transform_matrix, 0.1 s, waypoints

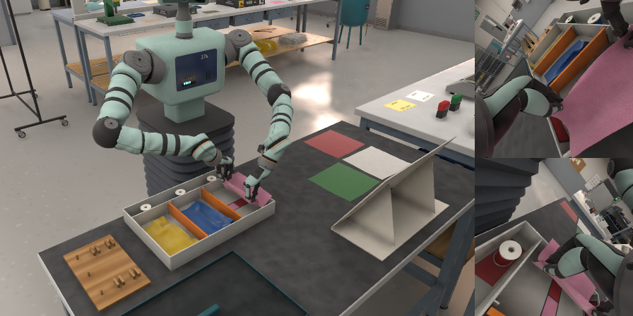R 344 -81 72, 0 6 -100, 1 100 6, 0, tips 13 30 105, 16 41 105, 4 41 105. L 500 -86 73, 0 5 -100, 1 100 5, 0, tips 14 -37 104, 21 -45 106, 3 -44 104. Base. Camera 1305 -835 856, -66 56 -50, 65 76 0
right matrix: -1.000 0.012 -0.001 0.344 0.012 0.998 0.060 -0.081 0.001 0.060 -0.998 0.072; gripper: 0.000; thumb: 0.013 0.030 0.105; index: 0.016 0.041 0.105; middle: 0.004 0.041 0.105
left matrix: -1.000 0.007 -0.003 0.500 0.007 0.999 0.053 -0.086 0.003 0.053 -0.999 0.073; gripper: 0.000; thumb: 0.014 -0.037 0.104; index: 0.021 -0.045 0.106; middle: 0.003 -0.044 0.104
base: 0.000 0.000 0.000

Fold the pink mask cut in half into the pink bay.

right matrix: -1.000 0.012 -0.002 0.343 0.012 0.998 0.060 -0.091 0.003 0.060 -0.998 0.066; thumb: 0.015 0.052 0.096; index: 0.016 0.027 0.099; middle: 0.004 0.034 0.101
left matrix: -1.000 0.006 -0.002 0.501 0.006 0.998 0.069 -0.098 0.002 0.069 -0.998 0.067; thumb: 0.015 -0.054 0.096; index: 0.016 -0.030 0.100; middle: 0.004 -0.042 0.103
base: 0.000 0.001 0.000
